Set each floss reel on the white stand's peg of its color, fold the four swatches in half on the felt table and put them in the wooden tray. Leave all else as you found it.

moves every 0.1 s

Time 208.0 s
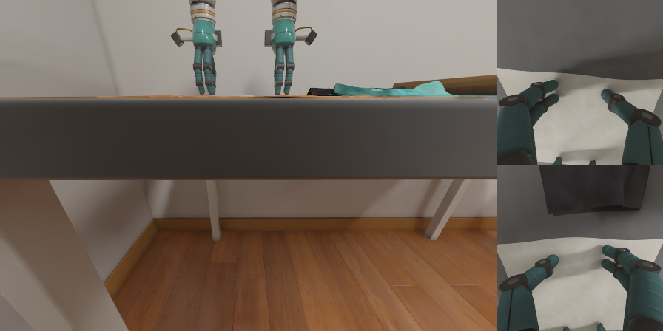C522 R521494380500600499499499400064t500459645i512540646m488540646e556446315 L471496380500600499501501600063t500540645i512460646m488460646e438445314 E500523

R500503500 L500503500
R500504500 L500503500
R500504500 L500503500
R500505500 L500504500t500501501
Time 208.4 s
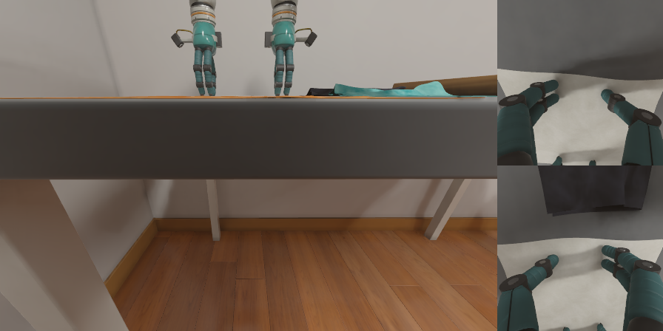C522 R521494380500600499499499400064t500459645i512540646m488540646e556446315 L471496380500600499501501600063t500541645i512460646m488460646e438446314 E500523

hold
hold
Rm500500501
L500504500499499500500i500500501
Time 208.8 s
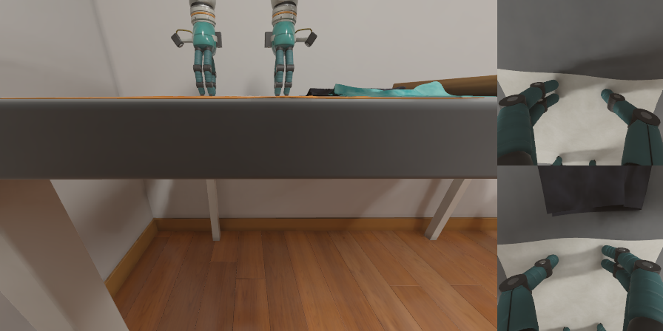C522 R521494380500600499499499400064t500459645i512540646m488540646e556446315 L471496380500600500501500600063t500541645i512460646m488460646e437446314 E500523

hold
Ri500501501m500501501
Rt500501501 Lt500501500
hold
Li500499500
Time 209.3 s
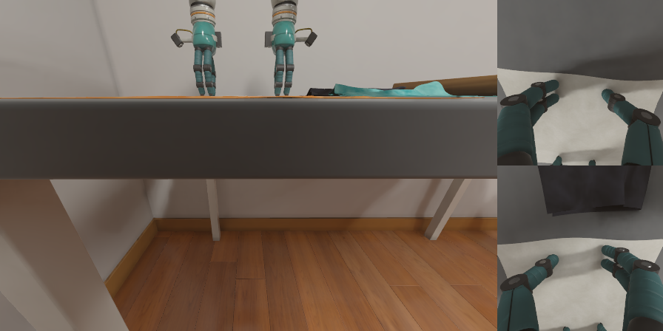C522 R521494380500600499499499400064t500459646i512540647m488540647e556446315 L471496380500600499501501600064t500541646i512461647m488460646e437446314 E500523

R500505501t500505500i500495500m500495500 Lt500495500i500505500m500505500
hold
R500504500 Lm500505500
Rt500505500i500495500 Lt500495500i500505500m500505500
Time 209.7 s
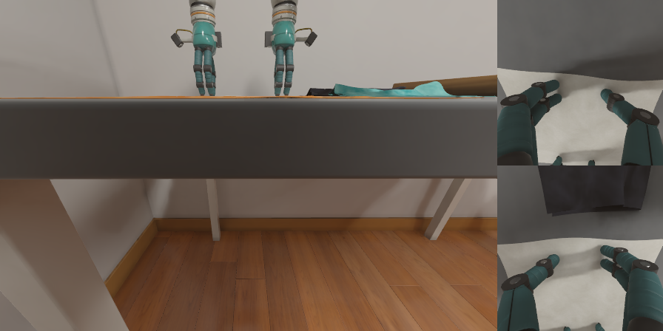C522 R521494380500600499499499400061t500460646i512537647m488538647e556446315 L471496380500600499500501600060t500540646i512461647m488465646e438446314 E500523

Ri500495500m500495500 Lt500495500m500505500
R500505501t500505500i500495500 Lt500495500i500501500m500505500
Rt500505500i500494500m500495500 Lt500495500m500505500
Rt500505500m500495500 Lt500495500m500505500
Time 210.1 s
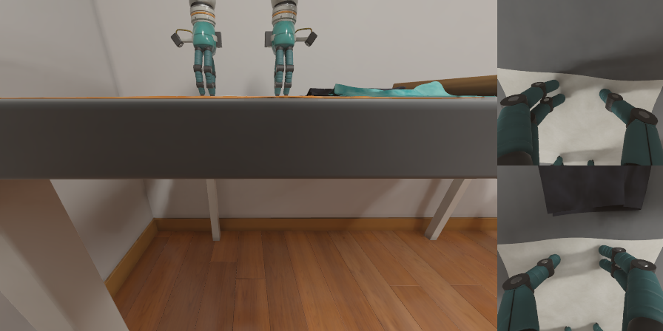C522 R521494380500600499499499400058t500461646i512535647m488537647e556446315 L471496380500600499500501600055t500538646i512461647m488470646e437446314 E500523

Rt500505499i500494499 Lt500495500i500501500m500505500
R500504501t500500499i500494499m500495499 Lt500494500m500505500
Ri500494500m500494500 Li500501500m500505500
R500504501t500499500i500495500m500499500 Lm500505500
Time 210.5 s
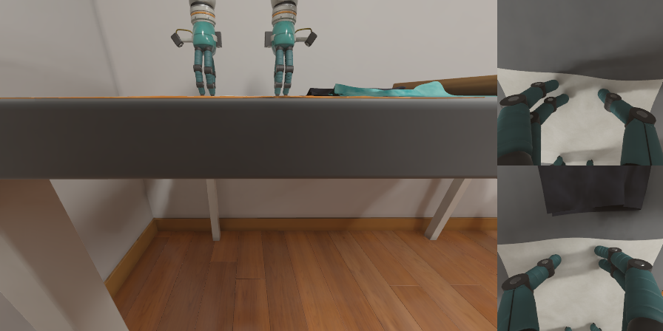C522 R521494380500600499499499400053t500463645i512529646m488536647e556446315 L471496380500600500500500600051t500536646i512461647m488475646e437446314 E500523

R500504501i500495500 Lt500494499i500501500m500505500
Ri500495500 Lm500505500
Ri500495500 Lt500494500m500505500
R500505501i500495500 Lt500495500m500505500
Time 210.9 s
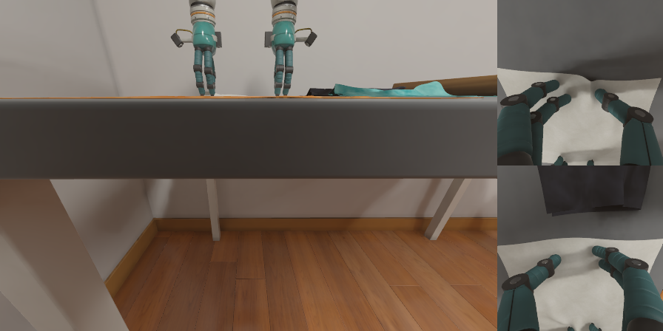C522 R521494380500600499499499400051t500462645i512525647m488536647e556446315 L471496380500600499501501600043t500531646i512462646m488479647e437446314 E500523

Ri500494500 Lt500495500i500499500m500505500
R500504501 Lt500495500m500506500
Rt500508499i500494498m500494499 Lt500495500m500501500
Rt500517497i500488496m500487498 Lt500495500
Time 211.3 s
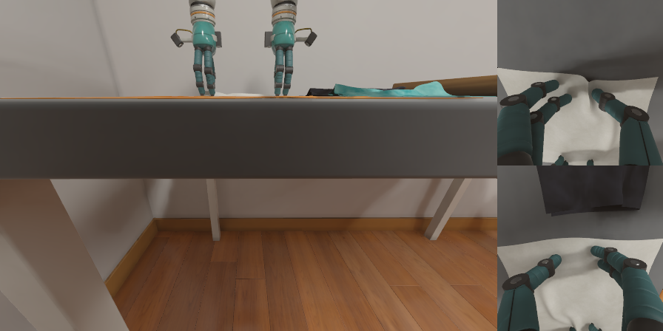C522 R521494380500600499499499400046t500465645i512522646m488533646e556446315 L471496380500600499501501600038t500526646i512461646m488480647e437446314 E500523

Rt500524494i500483494m500482496 Lt500495500
R500504501t500522494i500485495m500483496 Lt500494500
Rt500515496i500487497m500484497 L500504501
R500502501t500510498i500490499m500488498 Lt500494499
